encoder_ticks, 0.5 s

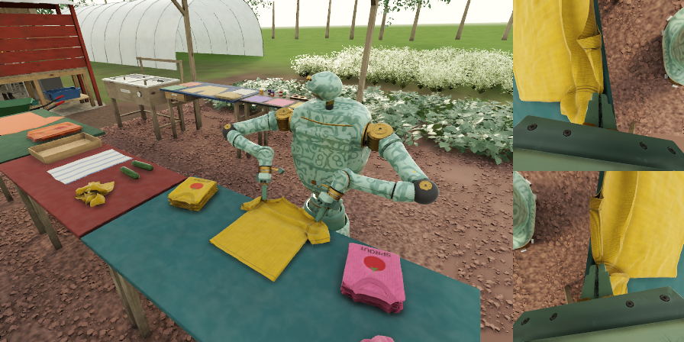R joints 78 61 -97 142 59 -78 -3, 396 -168 35, 41 25 -88, 80 37 48, 3. L joints 74 51 -92 139 61 -87 3, 398 123 33, 41 -26 -87, -79 37 -49, 2. Torso joints 262. Base. Camera 1308 462 786, -71 -52 -48, -59 81 -2
2937,2737,948,3659,2723,1157,2013,3,2886,2625,1000,3633,2740,1063,2079,2,262,0,0,2048

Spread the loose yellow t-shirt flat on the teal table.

2940,2737,949,3660,2729,1155,2012,15,2889,2625,1001,3634,2745,1062,2079,15,262,0,0,2048
